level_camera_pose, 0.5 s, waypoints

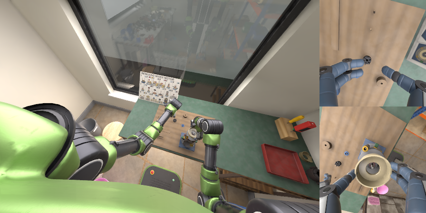R 238 704 274, 1 100 -3, 22 -3 -97, 70, tips 0 -43 145, 12 45 147, -12 44 147. L 121 838 505, 0 100 -3, 17 3 98, 35, tips 0 27 130, 12 -26 131, -12 -26 131. Base. Camera 947, 0 82 57, 100 0 0
R559676318501600497522497403070t500500500i500500500m500500500 L530710376500600497517503598035t500500500i500500500m500500500 B500500500

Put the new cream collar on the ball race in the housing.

R560678319502600497522496403056t500518498i500485499m500485499
